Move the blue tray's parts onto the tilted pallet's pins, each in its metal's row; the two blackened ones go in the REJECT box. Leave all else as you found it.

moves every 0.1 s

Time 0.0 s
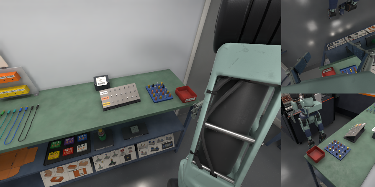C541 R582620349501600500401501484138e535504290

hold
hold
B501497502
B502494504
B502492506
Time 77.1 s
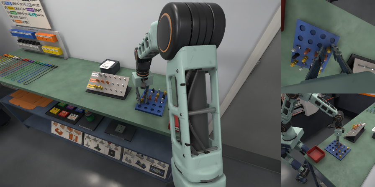C541 R503629385500600500405500469027e521515311

hold
hold
R500500500
hold
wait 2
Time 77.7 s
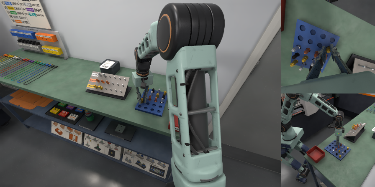C541 R503629385500600499405500469017e521515311

R500493500
R500484500
R500471500
R499462500501500500500
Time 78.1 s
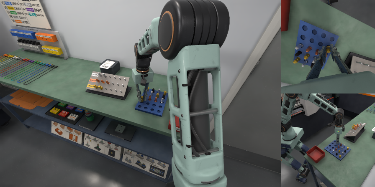C541 R503624385500600499405500469017e521514309

R492455501502499499500
R483455501504497498500
R471461502507495496500
R461470502510494495500
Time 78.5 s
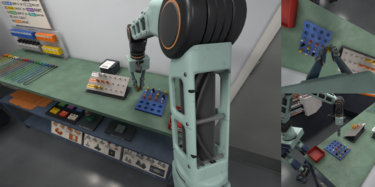C541 R495604386503600506406505466017e519509301

R454481502511493494500
R451487503511492494500
R449492503511492495500
R449496503512493495500
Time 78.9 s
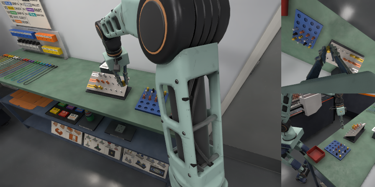C541 R475597387510597523411519457017e512509297

R448500504512493495500
R449504506512492495500
R451511510512492495500
R457517514511493495500
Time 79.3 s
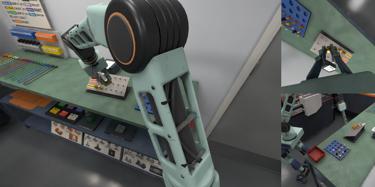C541 R452599389514590541419534453017e500513298

R469523517508495497500
R483526517505497498500
R495521514
R500514509
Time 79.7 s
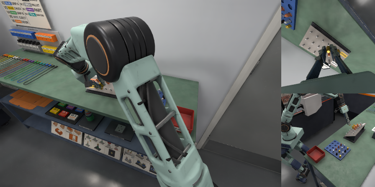C541 R443608395515586549423541452017e491520303

R502507504
hold
R501500500
hold
hold
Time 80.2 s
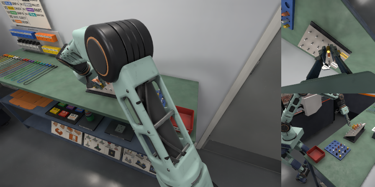C541 R443611397515586549423541452017e491520304

hold
R501506504
R502511507501499500500
R502512507
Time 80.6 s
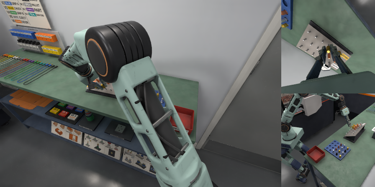C541 R444614399515586550423541451017e490522305

R501509505500500500500
R501508504
R501508504
R502509506
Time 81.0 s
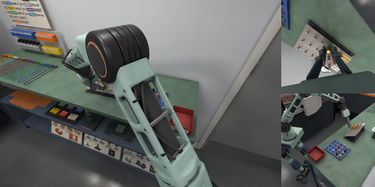C541 R444617401515586549423541452017e489523307

R502511507
R502510506
R501507504
R501503502
